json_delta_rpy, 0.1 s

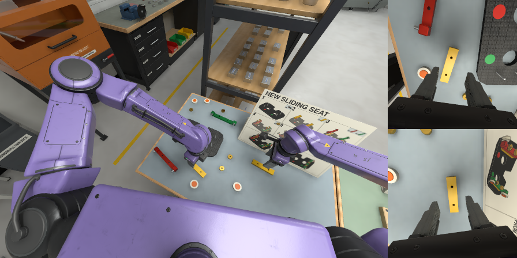R 363 -299 95, -1 1 -100, 95 -33 -1, 52. L 312 32 98, 0 1 -100, 87 -48 -1, 52. Base. Head 9 58. Camera 118 9 676, 52 8 -85, 16 -99 0

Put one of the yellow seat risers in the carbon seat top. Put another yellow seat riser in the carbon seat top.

{"right": {"position": {"x": 0.5, "y": -1.1, "z": -12.8}, "rotation": {"roll": -0.1, "pitch": 0.0, "yaw": -0.2}}, "left": {"position": {"x": -1.5, "y": -1.6, "z": -14.0}, "rotation": {"roll": 0.0, "pitch": -0.1, "yaw": -0.6}}}
